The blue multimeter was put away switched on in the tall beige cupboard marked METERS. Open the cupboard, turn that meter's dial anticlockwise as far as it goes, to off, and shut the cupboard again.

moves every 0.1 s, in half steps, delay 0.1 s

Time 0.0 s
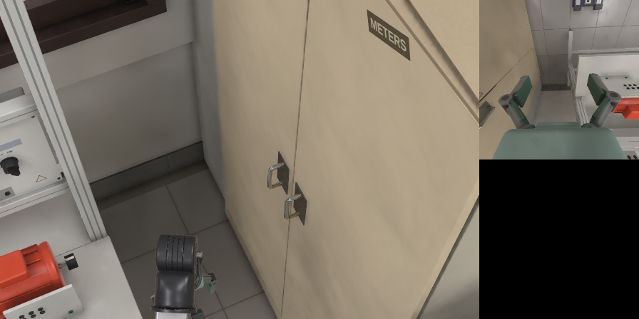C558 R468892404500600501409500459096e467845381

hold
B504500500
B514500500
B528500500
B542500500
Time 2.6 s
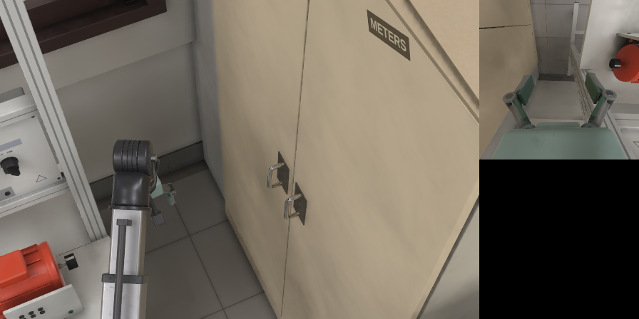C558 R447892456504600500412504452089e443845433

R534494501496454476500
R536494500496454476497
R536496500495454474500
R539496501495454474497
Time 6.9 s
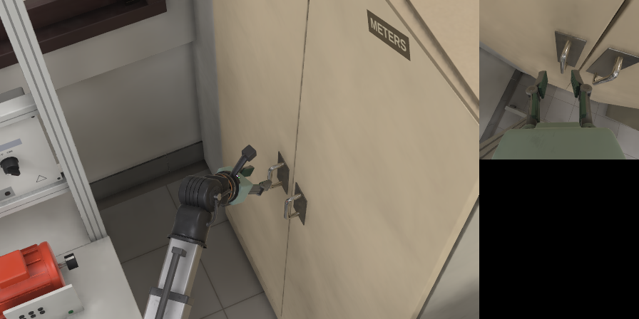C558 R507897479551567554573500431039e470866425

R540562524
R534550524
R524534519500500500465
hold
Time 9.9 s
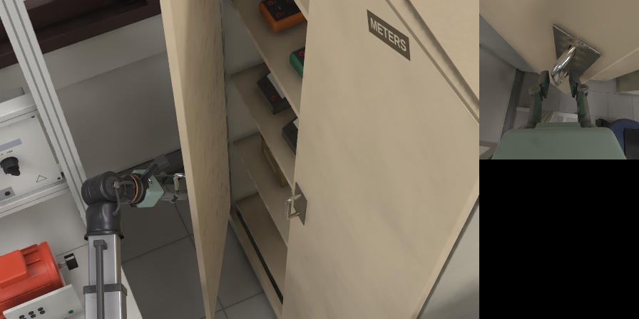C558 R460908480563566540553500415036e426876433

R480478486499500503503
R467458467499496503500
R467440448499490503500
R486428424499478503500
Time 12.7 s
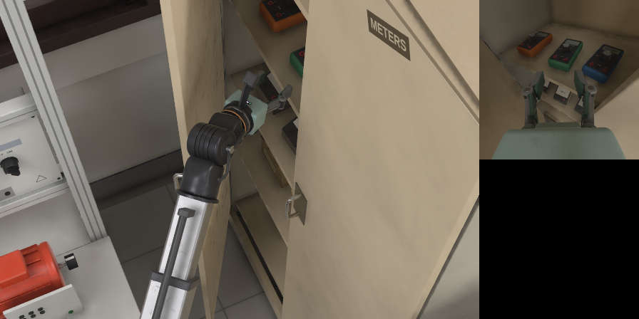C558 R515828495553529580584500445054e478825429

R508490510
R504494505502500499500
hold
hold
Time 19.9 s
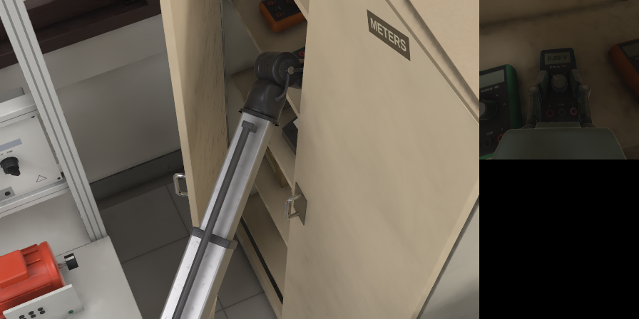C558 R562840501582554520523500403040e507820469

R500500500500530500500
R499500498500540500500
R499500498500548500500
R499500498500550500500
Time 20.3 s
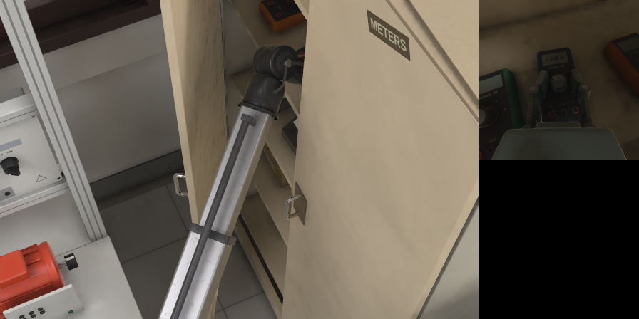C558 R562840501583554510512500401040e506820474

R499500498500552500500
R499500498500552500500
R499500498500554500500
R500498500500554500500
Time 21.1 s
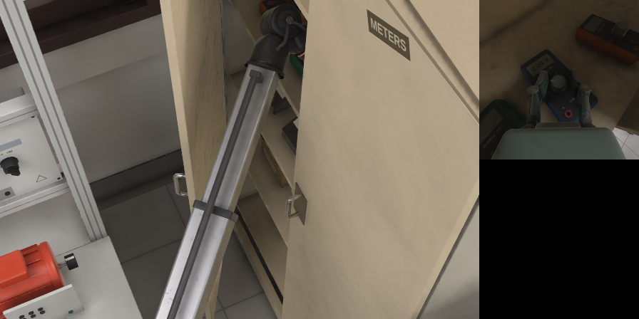C558 R562840501577554466459500409040e511819499

hold
R500500500
hold
R500500500500502500460
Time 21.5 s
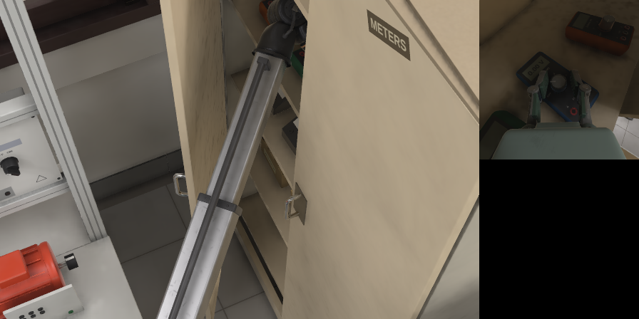C558 R562840500570554455446500416040e514818505

R500500500
hold
hold
hold
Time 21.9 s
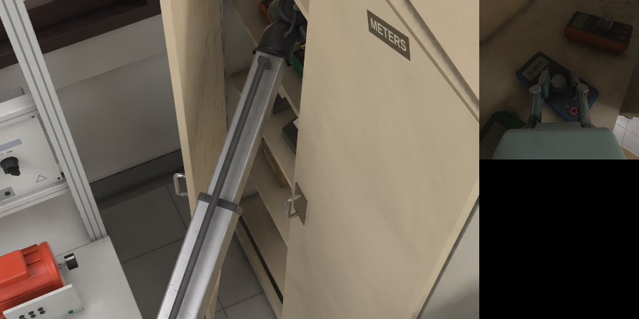C558 R562840500570554454445500417028e514818505

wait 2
R500500500500492500500
R500500500500484500500
R501500502500470500500
R501500502500460500500
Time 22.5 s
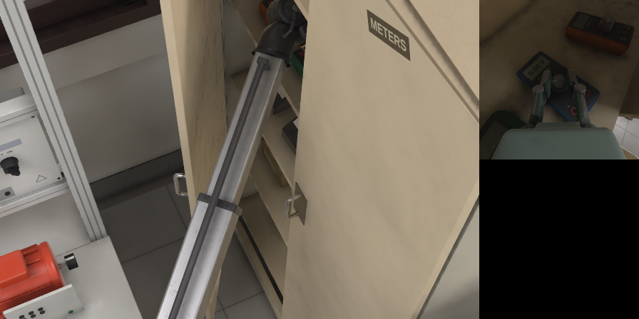C558 R562840500571554456447500415028e513818504

R501500502500454500500
R501500502499450498500
R501500502499448498500
R500500500499448498500
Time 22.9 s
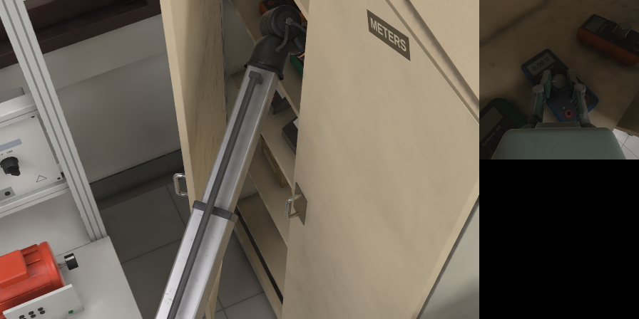C558 R562840501579555472467500406028e509819495

R498500501500448500500
R498500501500448500500
R498500501500448500500
R498500501500448500500
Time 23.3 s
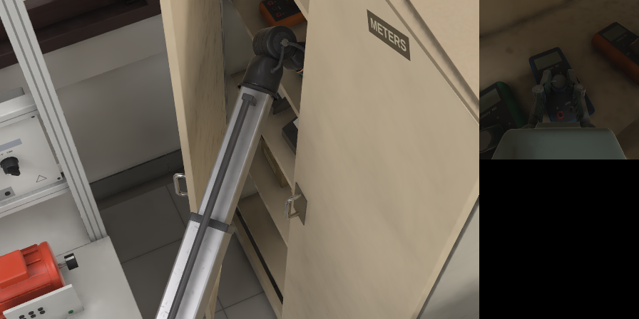C558 R562840501584554495494500400028e506819483

R500500500500456500500
R500500500500464500500
hold
R501500502500488500500
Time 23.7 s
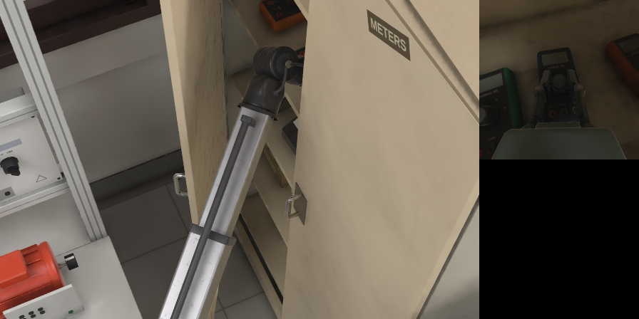C558 R562840501583554515518500402028e506820472

hold
hold
hold
hold
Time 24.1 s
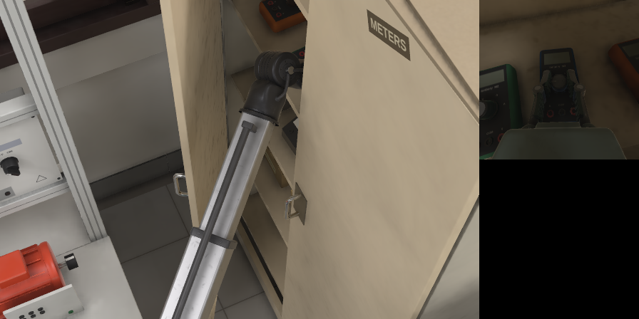C558 R562840501582554520523500403028e507820469

hold
hold
R502500499
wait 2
R502500499500496500500
R502500499500494500500
R500500500500490500500
R500500500500490500500
hold
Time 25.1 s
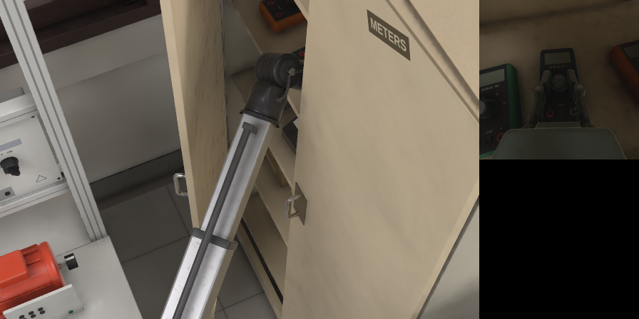C558 R562840501581554522526500403028e507820468

hold
hold
hold
R500500500500498500520
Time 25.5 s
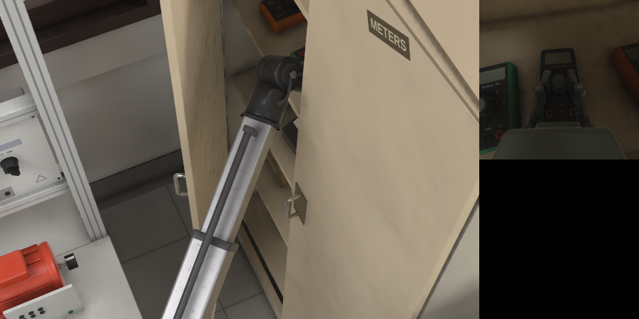C558 R562840501580554524528500404028e508820467

hold
hold
hold
hold
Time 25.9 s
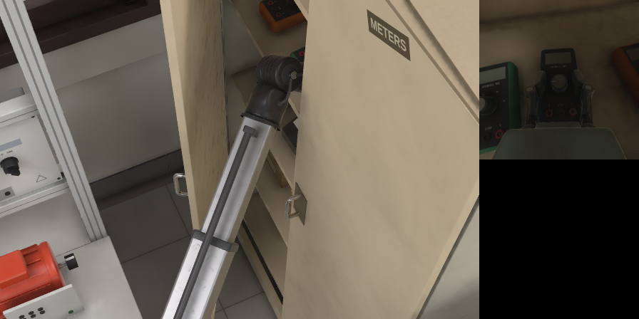C558 R562840501580554525529500404048e508820467

hold
R500494500500504500500
R502480499500508500500
R488468502499508498500
R462460507501502496500
R430468512504490492500
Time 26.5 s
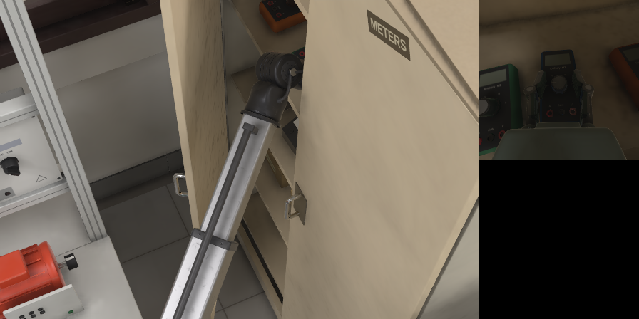C558 R562838501581554523527500404048e507818468

R400484517505476490500
R387500517506462487500
R390508512507456485500
R399508502509452484500
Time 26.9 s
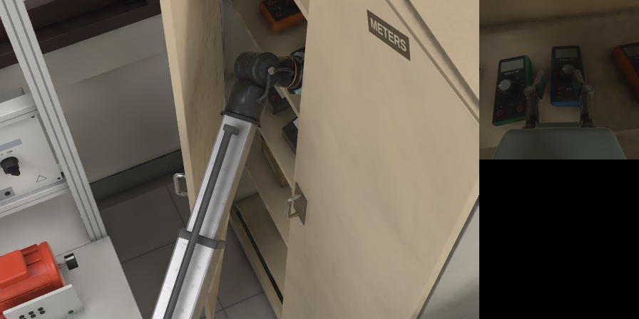C558 R550834503581550531535501406048e496817465

R411508494511452483500
R419508486511452483500
R427508479514452485500
R425514467512452485497
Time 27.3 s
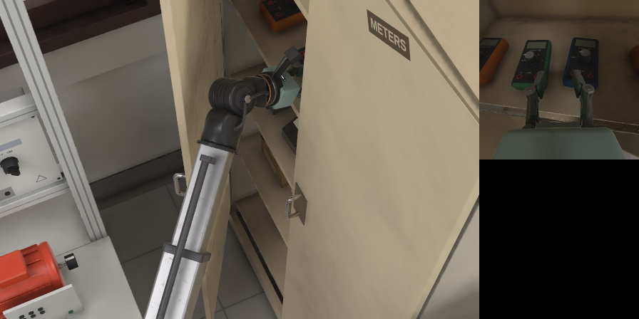C558 R535835503575541552557501418048e486824452

R417524451509452488497
R406540434504458494500
R402556420497466499500
R401568412491476505500
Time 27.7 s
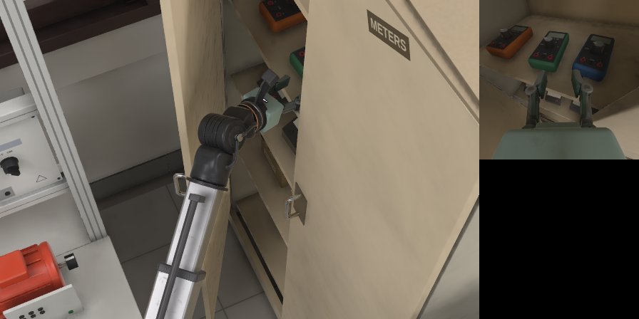C558 R523838497562534571575500434045e481831436

R404576409486484509500
R407580406483490512500
R409582405479494514500
R409582405479496514500
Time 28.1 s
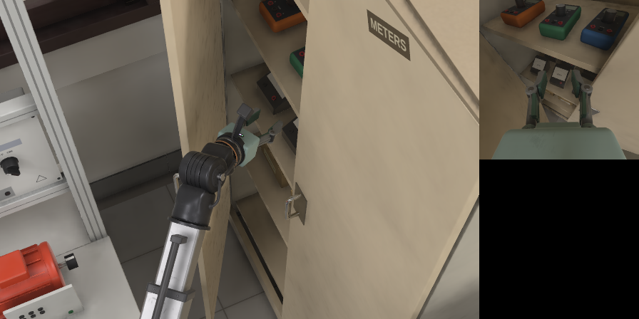C558 R509849483553539575582500443045e472839420

R411582404479498514500
R411584404479498514497
R409584405478498516500
R407586412478500516500
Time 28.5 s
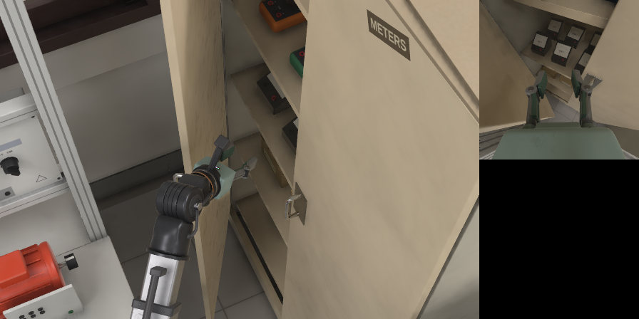C558 R495862469548551571583499444045e462845407

R400590423480504516500
R398594445481512513500
R392596471483520512500
R391594503486528509500
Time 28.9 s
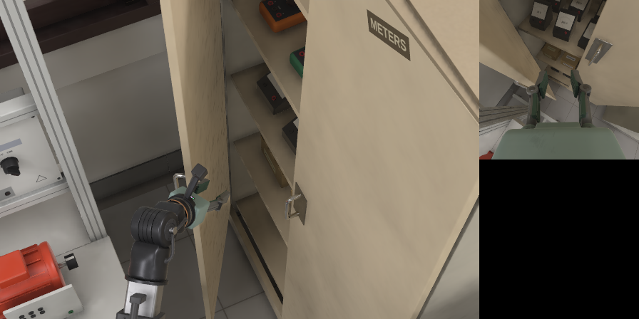C558 R480875456545561565582500443042e451853398

R394590536490534508500
R401582563495538504500
R411574583499542503500
R423562587500540500500
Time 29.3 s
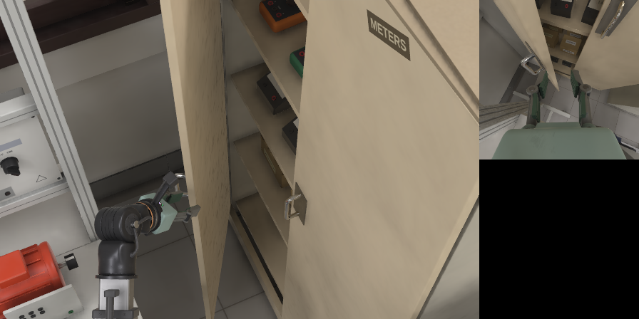C558 R464889459552567553572499431042e435861406

R436550578500534500500
R454536561500526500500
R470524540500518500500
R482514526
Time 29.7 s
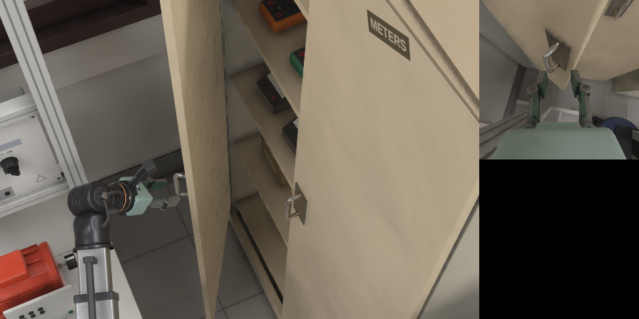C558 R454898471561567542557499418042e422867423

R490508514500506500500
R494504508
hold
hold
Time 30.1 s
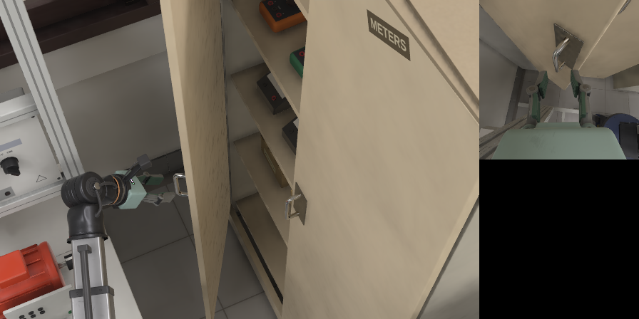C558 R451899474563567539553499415042e419869428

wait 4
R498500501
hold
hold
R503504503500500500497
R511512507
R522526515503500501493
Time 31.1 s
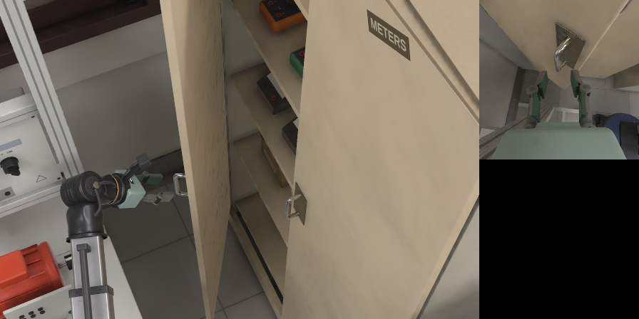C558 R451900475563567539553499415042e418869429

R533540522
R539544526501500502497
R538542525
R528530520500500500468
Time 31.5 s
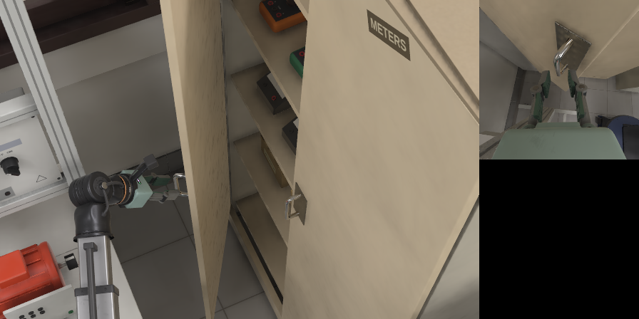C558 R455904477563567540553500415032e422873431

R517520511
hold
hold
R509506501
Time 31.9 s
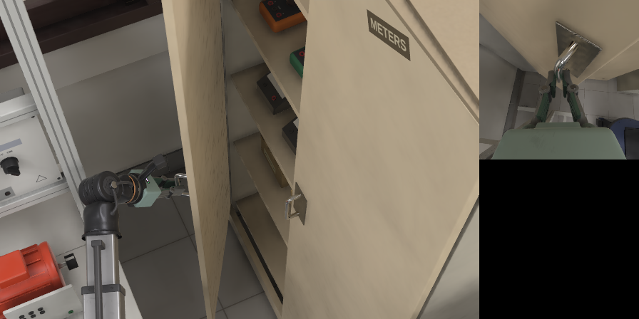C558 R459907480563567540553500415010e425876433

R519506500500498500500
R537506495500496500500
R555506493501494502500
R578506491499490503500
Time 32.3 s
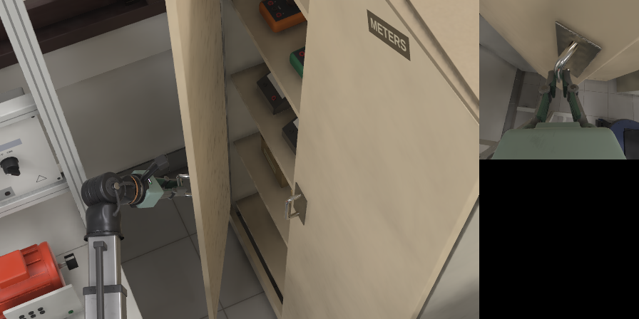C558 R461907479563566541554500416011e426876432

R603508491499488503500
R621508495500486500500
R635508499500484500500
R640508505500482500500
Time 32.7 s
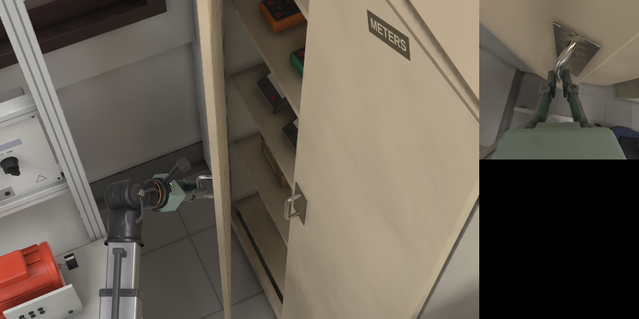C558 R474907478560567544559501419011e439876428

R640508512498482501500
R629508516498484501500
R615508519498486501500
R593508518500490500500
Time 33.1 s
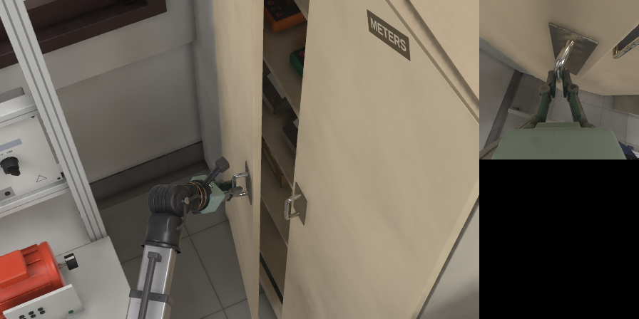C558 R494907478555567550567500425011e458876426

R576508516500492500500
R560508515500494500500
R552508514498494501500
R545508514
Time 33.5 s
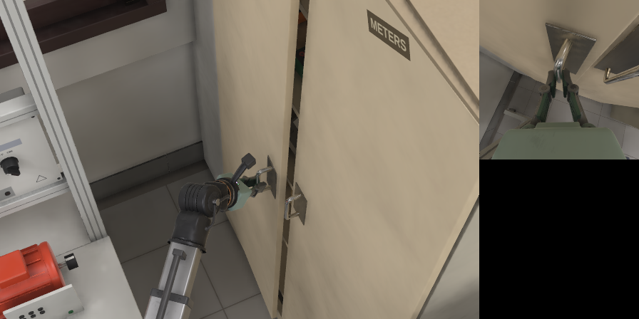C558 R507907481553566554571501429011e470876427

R540508511498496501500
R529508509498496501525
R517508505
hold
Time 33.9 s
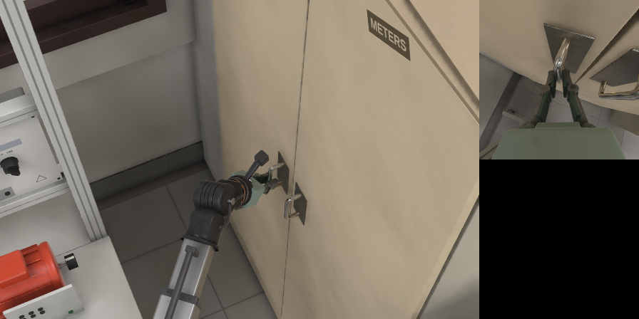C558 R513908483551566555573501431011e476876429

R512506504
hold
hold
R496494495500500500503
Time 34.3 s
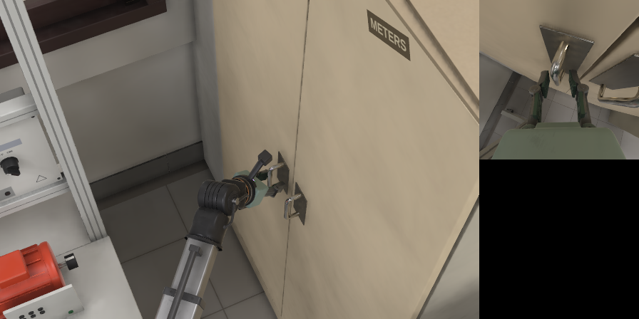C558 R515908483551566555573500432036e478876429

R487484488
R476470475500500500507
R463450460
R449434446500500500508
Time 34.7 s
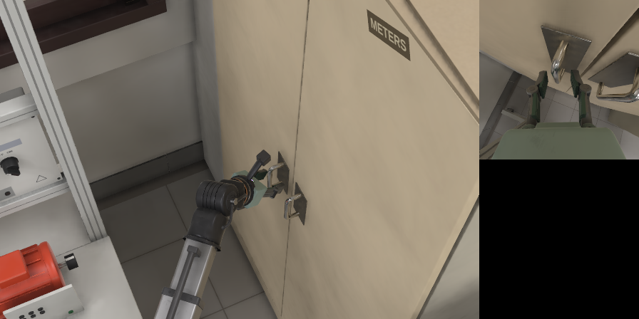C558 R513907482551566555573500432046e477875428

R439422435
R439422435500500500504
R446432445
R462450458
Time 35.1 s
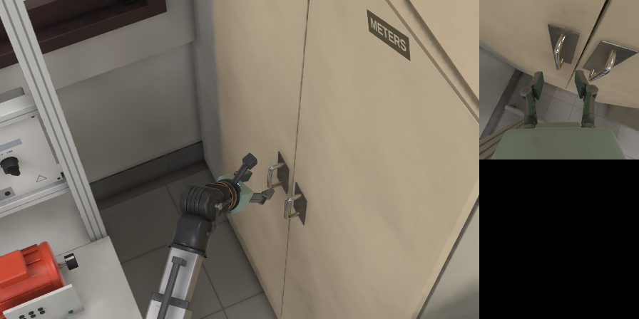C558 R505896473551566555573500432058e470866419

R474466473
R483478483
R490488491
hold
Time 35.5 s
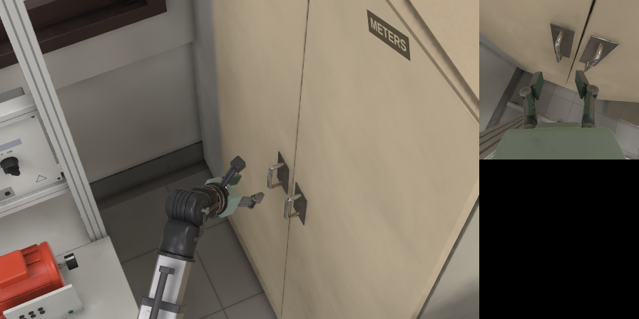C558 R500889468551566555573500432058e465861414

hold
R499498498
hold
hold
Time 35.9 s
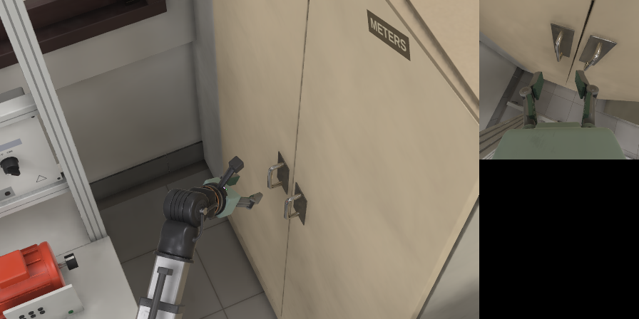C558 R499888467551566555573500432058e465860414

hold
hold
hold
hold
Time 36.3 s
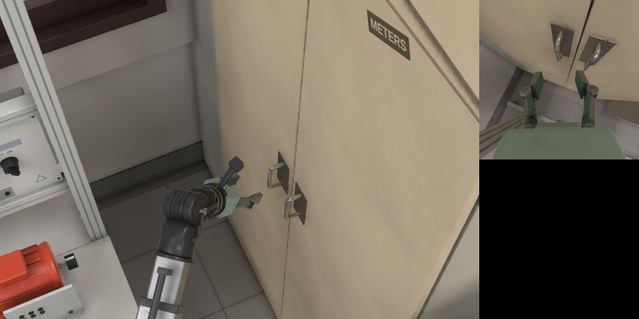C558 R499888467551566555573500432058e464860413

hold
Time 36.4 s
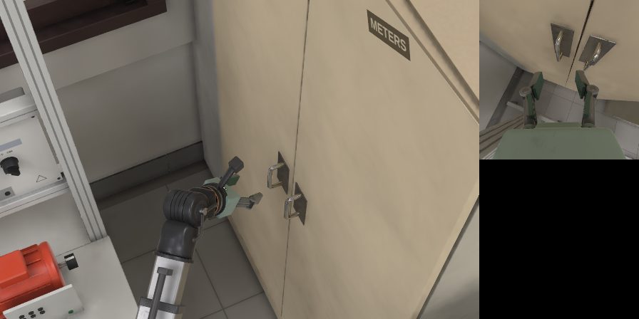C558 R499888467551566555573500432058e464860413

hold
hold
hold
hold
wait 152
done
